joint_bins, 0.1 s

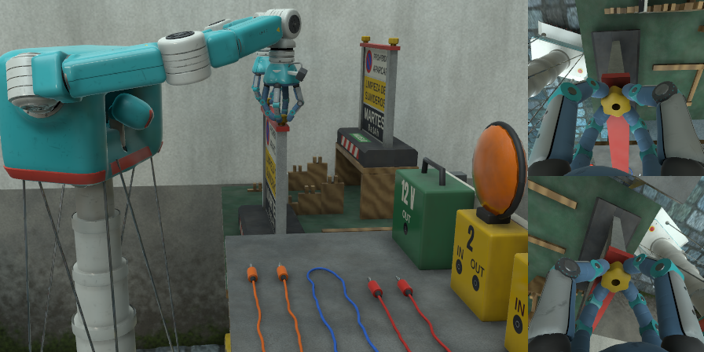R joints 100 14 -62 58 91 -103 -113, 495 28 1091, 0 0 -100, -100 4 0, 22, tips 0 -19 122, 19 0 122, 0 17 121, -19 0 122. L joints 86 86 -65 117 -71 95 113, 386 338 1091, 0 0 -100, 47 88 0, 22, tips 0 18 121, 19 0 122, 0 -17 121, -19 0 122. Torso joints 452. Base. Camera 772 -1307 1300, -23 94 -25, 97 23 0

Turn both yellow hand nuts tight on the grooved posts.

127 128 129 129 127 127 173 15 128 128 128 128 128 128 128 128 128 128 128 128 125 127 132 128 127 129 85 15 128 128 128 128 128 128 128 128 128 128 128 128 128 128 128 128
